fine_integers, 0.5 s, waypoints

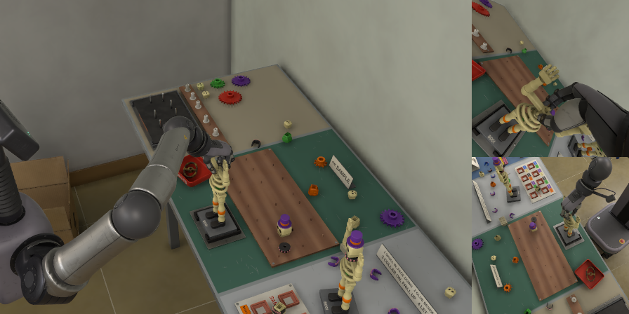R 553 -62 203, 5 1 -100, 99 -10 5, 11, tips 13 27 104, 20 51 105, 6 50 105, -8 36 47. Base. Camera -61 -1037 1245, 43 62 -66, 83 -56 1
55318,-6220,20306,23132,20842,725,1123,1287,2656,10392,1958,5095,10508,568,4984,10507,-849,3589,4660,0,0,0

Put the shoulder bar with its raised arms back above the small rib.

55331,-6214,19086,23173,20853,665,0,1291,3403,10172,1884,4630,10378,489,4515,10253,-845,3496,4739,1,55,1
